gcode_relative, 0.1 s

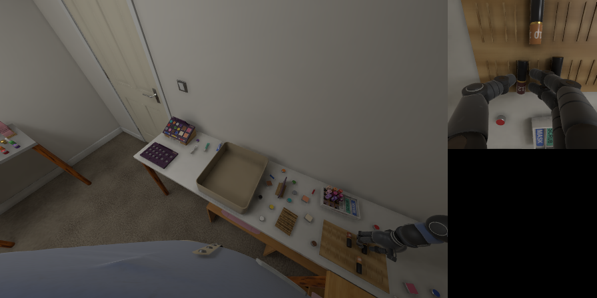R 486 -650 40, 0 -1 -100, 26 97 -1, 25, tips 0 -24 177, 15 23 178, -15 23 178. Base. Camera 128 14 967, 61 22 -76, 33 -95 -1

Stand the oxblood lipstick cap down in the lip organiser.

G91 G1 X-0.4 Y-0.1 Z-2.0 A0.0 B0.0 C0.0 S24.6
